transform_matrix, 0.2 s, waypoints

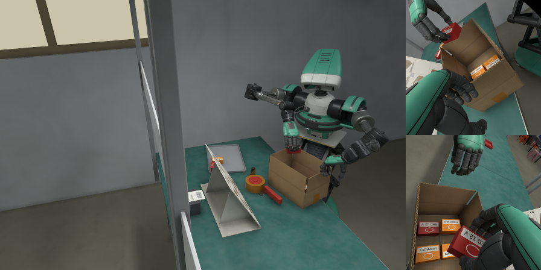R 490 79 253, -8 9 -99, 75 67 0, 40, tips 15 18 124, 21 73 125, 4 73 125, -12 73 122, -28 71 110. L 567 322 218, 1 0 -100, 25 97 0, 40, tips 15 -19 124, 21 -74 126, 4 -74 125, -12 -75 121, -27 -77 110. Base. Camera 1767 699 1021, -62 -64 -45, -70 71 -5
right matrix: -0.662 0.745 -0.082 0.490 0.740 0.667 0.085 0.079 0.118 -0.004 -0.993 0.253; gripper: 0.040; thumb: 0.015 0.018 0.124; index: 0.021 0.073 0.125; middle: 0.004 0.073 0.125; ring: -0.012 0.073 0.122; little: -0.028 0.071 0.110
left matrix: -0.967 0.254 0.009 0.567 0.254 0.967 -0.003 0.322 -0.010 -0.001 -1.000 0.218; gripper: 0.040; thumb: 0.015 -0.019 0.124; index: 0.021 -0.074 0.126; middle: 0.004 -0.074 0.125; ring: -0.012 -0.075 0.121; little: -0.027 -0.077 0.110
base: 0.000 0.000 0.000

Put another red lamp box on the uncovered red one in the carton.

right matrix: -0.821 0.562 -0.100 0.485 0.558 0.827 0.063 0.127 0.119 -0.004 -0.993 0.252; gripper: 0.026; thumb: 0.015 0.032 0.122; index: 0.021 0.065 0.123; middle: 0.004 0.069 0.124; ring: -0.013 0.070 0.122; little: -0.027 0.070 0.110
left matrix: -0.967 0.256 0.004 0.567 0.256 0.967 -0.010 0.321 -0.006 -0.008 -1.000 0.218; thumb: 0.015 -0.020 0.124; index: 0.021 -0.075 0.126; middle: 0.004 -0.075 0.125
base: 0.000 0.000 0.001
